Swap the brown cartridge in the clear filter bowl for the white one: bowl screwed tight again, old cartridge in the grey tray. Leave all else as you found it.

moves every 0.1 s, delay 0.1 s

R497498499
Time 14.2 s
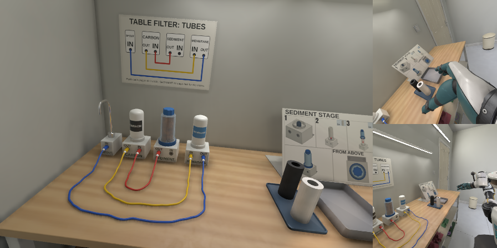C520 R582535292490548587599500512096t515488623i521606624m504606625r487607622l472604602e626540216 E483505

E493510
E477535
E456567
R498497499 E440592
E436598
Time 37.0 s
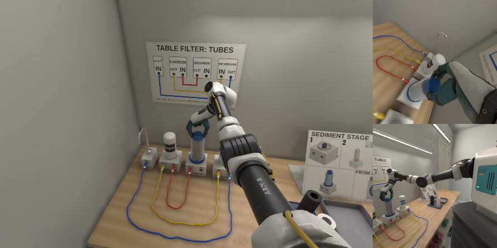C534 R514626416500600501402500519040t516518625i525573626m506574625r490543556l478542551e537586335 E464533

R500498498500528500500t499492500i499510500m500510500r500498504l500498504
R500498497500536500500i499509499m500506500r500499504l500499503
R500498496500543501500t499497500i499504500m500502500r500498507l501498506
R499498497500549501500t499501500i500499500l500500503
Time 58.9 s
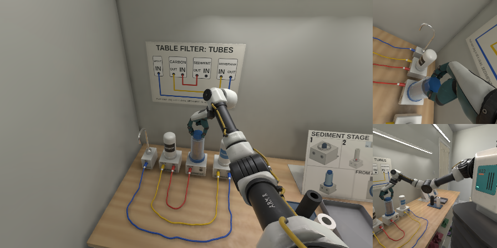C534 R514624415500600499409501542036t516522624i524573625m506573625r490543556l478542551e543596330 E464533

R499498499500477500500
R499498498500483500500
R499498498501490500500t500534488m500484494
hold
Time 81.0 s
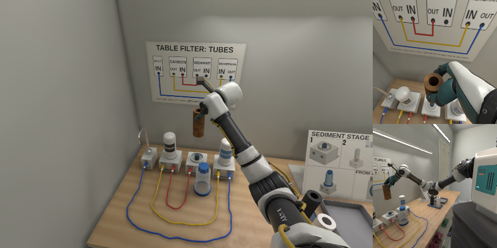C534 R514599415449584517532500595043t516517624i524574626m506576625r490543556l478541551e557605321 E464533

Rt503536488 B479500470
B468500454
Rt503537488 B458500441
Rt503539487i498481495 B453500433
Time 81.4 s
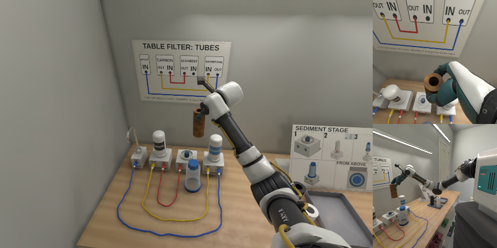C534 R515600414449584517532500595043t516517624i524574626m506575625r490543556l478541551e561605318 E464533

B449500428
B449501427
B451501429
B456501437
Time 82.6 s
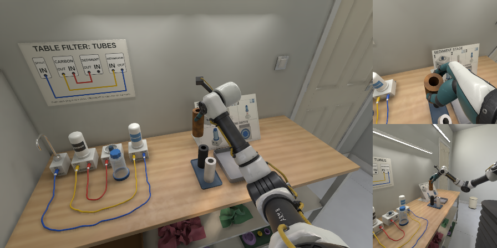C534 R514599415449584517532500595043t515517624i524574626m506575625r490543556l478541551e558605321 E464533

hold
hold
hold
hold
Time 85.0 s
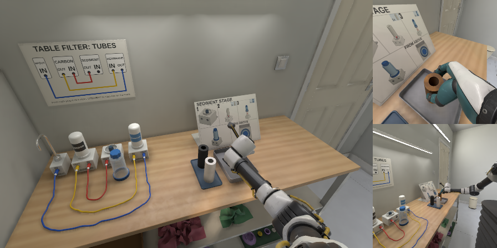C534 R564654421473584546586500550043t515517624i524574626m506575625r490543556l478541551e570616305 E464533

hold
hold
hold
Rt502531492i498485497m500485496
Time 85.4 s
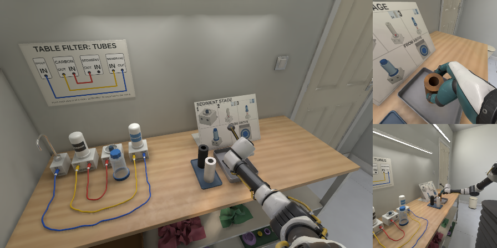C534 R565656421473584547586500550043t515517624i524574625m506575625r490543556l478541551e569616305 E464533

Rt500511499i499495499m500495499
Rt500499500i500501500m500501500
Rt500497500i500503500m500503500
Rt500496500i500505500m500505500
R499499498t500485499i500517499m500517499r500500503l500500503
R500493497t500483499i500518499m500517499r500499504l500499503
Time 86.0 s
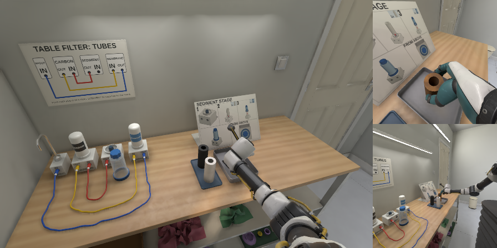C534 R565656421473584546586500550049t516513625i524577626m506578626r490543556l478541551e569616305 E464533

R502486495501501500500t500489500i500513500m500512500r500498507l501498506
R505476491i500504500m500503500l500499504
R505469487502500501500t500501500r500500503l500500503
R499462479502500502500r500500502l500500502
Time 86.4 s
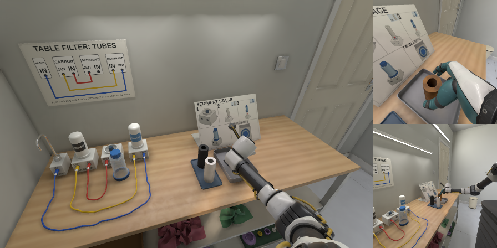C534 R566652419473584547587500549080t515499624i524594625m506594625r490541562l478540556e573614304 E464533

R487462471502500502500r500500502
R469475464
R454491461l501500501
R445501460r500499501
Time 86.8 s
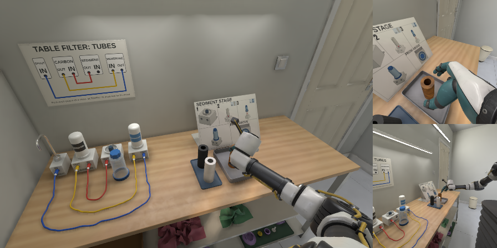C534 R561639410472582550587500549078t515500624i524593625m506593625r490541565l478540558e588604300 E464533

R446502463
R453502468l500499501
R461502473
R471501481
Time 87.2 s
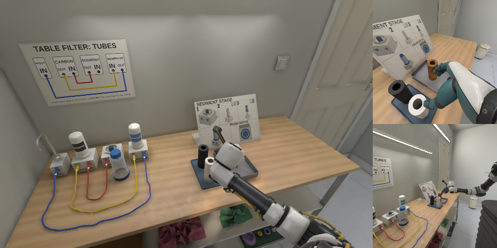C534 R542640395472582550587500549078t515500624i524593625m506593625r490540566l479539559e577620293 E464533

R479501486
R489500493
R495499497
hold
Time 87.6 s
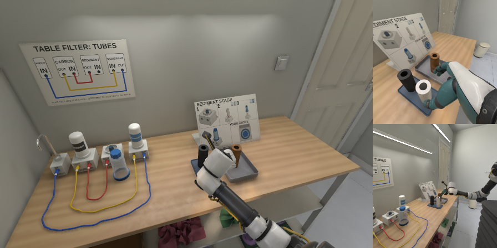C534 R533641389472582549587500549078t515500624i524593625m506593625r490540566l478539560e567628289 E464533

hold
hold
R498504502t500507501i500497500m500498500
R496510506t500521501i499490501m500490500r500501498l501501498
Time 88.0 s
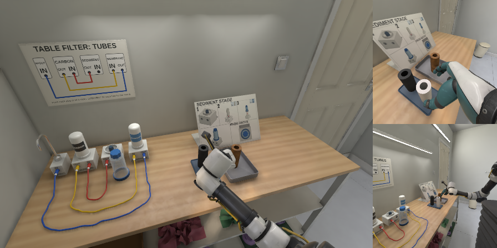C534 R533641389472582549587500550078t515500624i524593625m506593625r490540566l478539560e567628289 E464533

R493518510t500509501i500496501m500496500r500501500l501500500
R491523513t501522498i499488500m500489499r500501498l500501498
R491524513501500500500t500492499i500502499m500502500r500500501l500500501
R492522512m500502500
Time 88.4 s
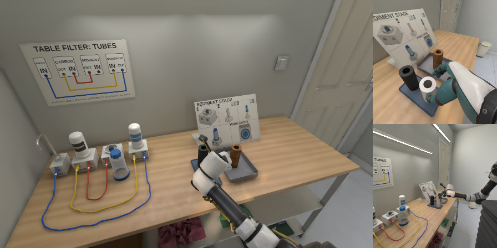C534 R530649393472582549587500550050t516519625i523583626m506584625r490541565l479539558e560631289 E464533

R493516509
R496510505
R498503502
R499500500
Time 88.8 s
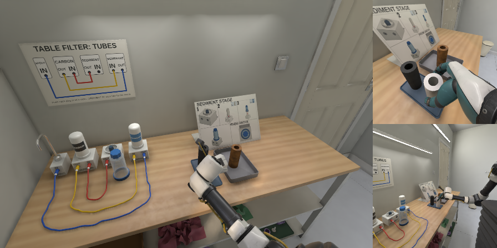C534 R529655397472582550587500550067t515506624i523588625m506588625r490540566l479539559e554633289 E464533

hold
hold
Rt500513500i500487500m500488500
hold
R500498499500499500500t500513500i500487500m500488500
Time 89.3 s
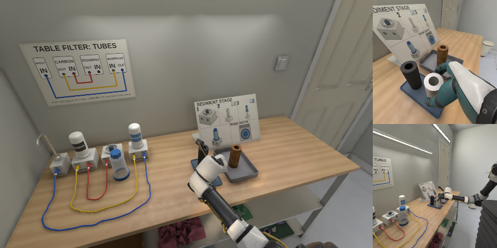C534 R528655397472582550587500550064t515508624i523586625m506587625r490541566l479539559e554633289 E464533

Rt500510500i500493500m500490500
Rt501514498i499494500m500494499r500500499l500500499
Rt502531492i499487498m499487496r500500497l500500497
Rt504544484i498480495m499481493
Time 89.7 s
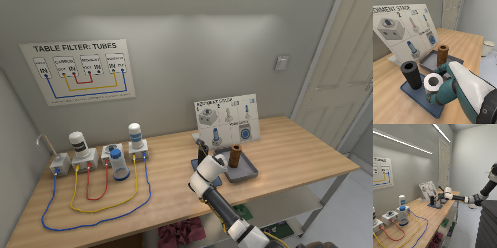C534 R528655397471582550586500550045t515516625i524576626m507577626r490540566l479539559e555633289 E464533

Rt504542484m499480492r500500497l501501497
R499494499t504544483i498475493m499475491r500500497l501501498
R499488499l501501498
R499478500r500500497l500500498
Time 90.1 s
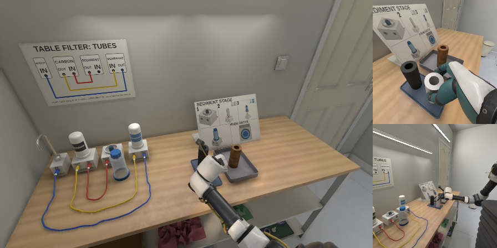C534 R528654397471582550586500550042t516519624i524575625m505577625r490540561l479540555e555632289 E464533

R499469500500501500500l500500498
R499458500t503543483i497477494m500477492r500501497l500500498
R499450499499500499500
R499442499498500499500t503541484i497478494r500501498l500501498
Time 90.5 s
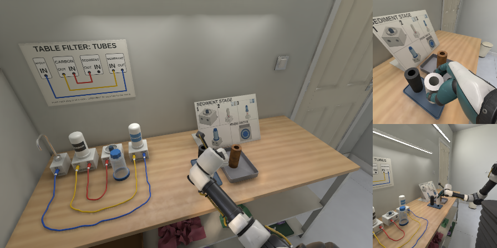C534 R528644397471582550587500549042t516518625i524575625m505577625r490541559l479540553e556631292 E464533

R499440499498500499500
R499444500498500499500t503541485m500478493r499501498
R499453500t503542484l500501499
R499462499499500499500t503543484i498477494m500477492
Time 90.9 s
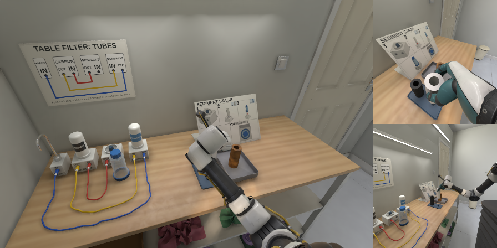C534 R528622397472583548587500550042t515518624i523575625m505577625r490542557l478541551e556625302 E464533

R499472499499500499500
R499484499
hold
hold
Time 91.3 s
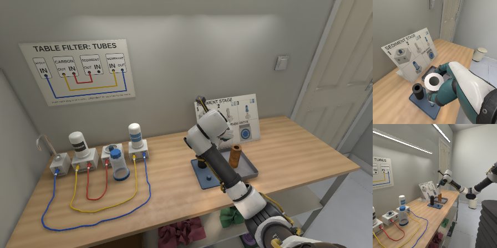C534 R528611397473584547587500550042t515518624i524575625m506577625r490542556l478542551e554621308 E464533

R500498499
Rt504542484r500501500 B505500506
B513501517
B522502530
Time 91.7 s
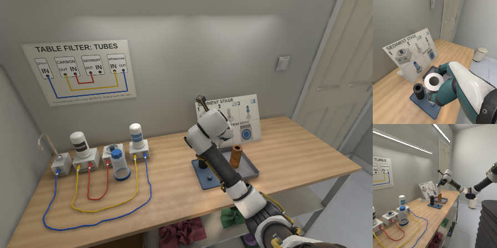C533 R528611398473584547587500550042t515518624i524575625m506577625r490543556l478542551e552621310 E464533

B531503542
B538504552
B544504559
B546505563
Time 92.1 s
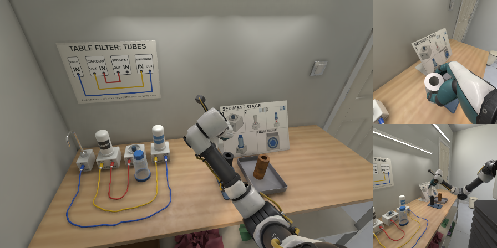C534 R528611397473584547587500550042t515518624i524575625m506577625r490543556l478542551e552621309 E464533

B548505565
B547505564
B544505559
B539505553
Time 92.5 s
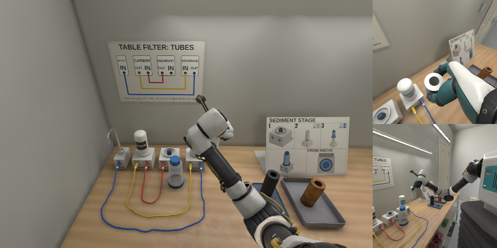C534 R528611397473584547587500550042t515518624i524575625m506577625r490543556l478542551e557621305 E464533

B532503544
B524502533
B515501520
hold
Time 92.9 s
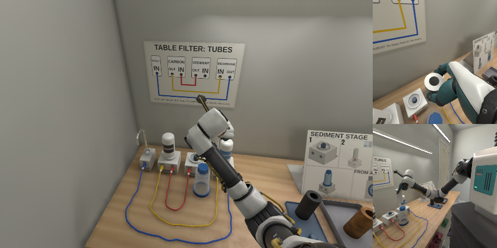C534 R529611396474584547587500550042t515518624i524575625m506577625r490543556l478542551e556620307 E464533

hold
hold
hold
hold
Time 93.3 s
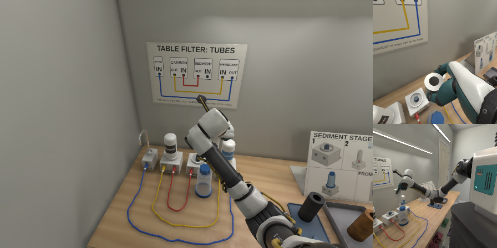C534 R529611397473584547587500550042t515518624i524575625m506577625r490543556l478542551e554620309 E464533

hold
hold
hold
hold
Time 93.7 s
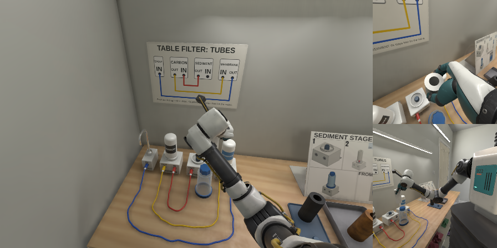C534 R529611397473584547587500550042t515518624i524575625m506577625r490543556l478542551e554621308 E464533

R496500503
R491502509
R485506516
R482509521
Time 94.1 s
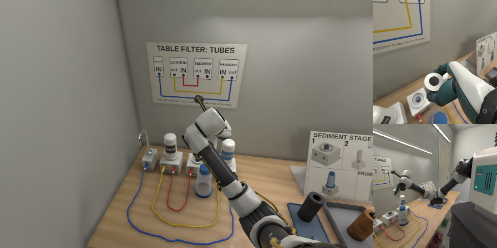C534 R526612400473584547587500550042t515518624i524575625m506577625r490543556l478542551e550621309 E464533

R479515525500499500500
R478520526501497500500
R482525522501496500500
R487526516501495500500
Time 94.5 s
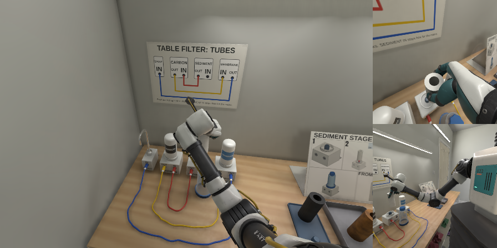C534 R519619410472584546585500552042t515518624i524575625m506577625r490543556l478542551e538622311 E464533

R493524509500495500500
R497520504500496500500
R499513501501497500500
R499506500
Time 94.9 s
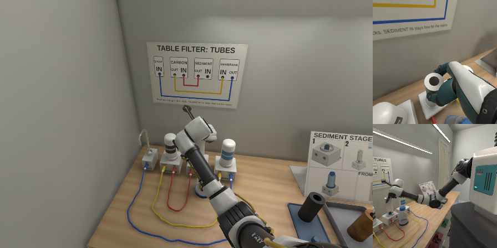C534 R516629414470585544582500557042t515518624i524575625m506577625r490543556l478542551e536623310 E464533

R499501499
R500499498
hold
hold
hold
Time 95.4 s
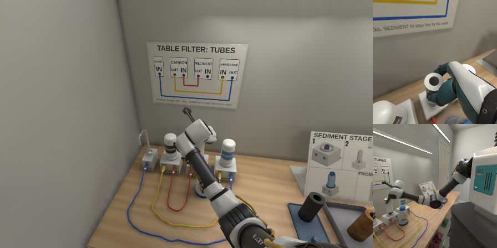C534 R516631414469584544582500558042t515518624i524575625m506577625r490543556l478542551e536623309 E464533

R499499498
R499501496
R498502495
R499503496
R499503498
